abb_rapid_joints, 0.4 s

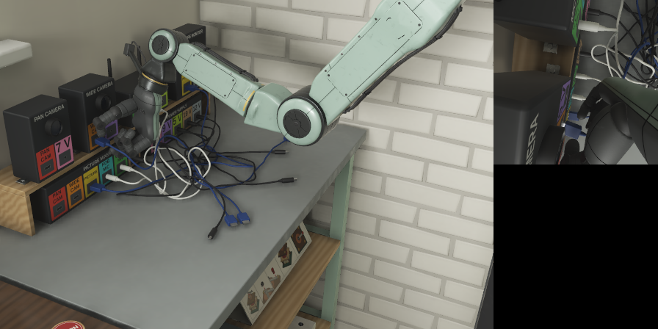R joints 5 30 79 21 -93 115, 757 62 124, 46 76 -45, -12 -45 -88, 24, tips 22 27 129, 22 86 130, 7 53 90, -14 49 80. Torso joints 693. Base. Camera -47 1004 707, 39 -80 -46, -90 -45 2
MoveAbsJ [4.9,30.3,79.3,21.3,-92.9,115.2], vmax, fine, tool0;
g_MoveTo 23.5;
Set_thumb [22.0,26.6,128.5];
Set_index [22.4,85.6,130.0];
Set_middle [7.4,52.8,90.0];
Set_ring [-13.8,48.8,80.1];
Set_torso [693.4];
Set_base [0.0,0.0,0.0];

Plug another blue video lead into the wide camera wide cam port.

MoveAbsJ [-5.2,29.5,84.0,-6.7,-95.2,114.9], vmax, fine, tool0;
g_MoveTo 22.9;
Set_thumb [21.8,26.6,128.5];
Set_index [22.4,86.2,130.0];
Set_middle [7.4,52.9,90.0];
Set_ring [-13.8,49.2,80.0];
Set_base [-0.1,0.0,0.0];
